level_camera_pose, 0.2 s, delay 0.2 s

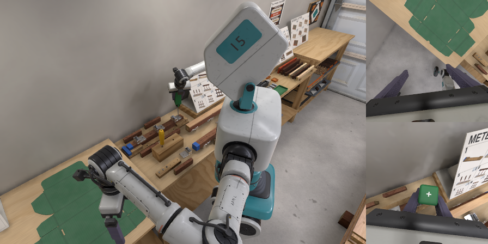R -42 812 1216, -11 86 49, 97 0 23, 42. L -183 662 338, 0 100 0, -2 0 100, 128. Base. Camera 1020, 0 64 77, 100 1 0
R490703554489586549597500523042 L454666335500600500498500600128 B500500500

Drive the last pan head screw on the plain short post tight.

R490705554488586549597500523032
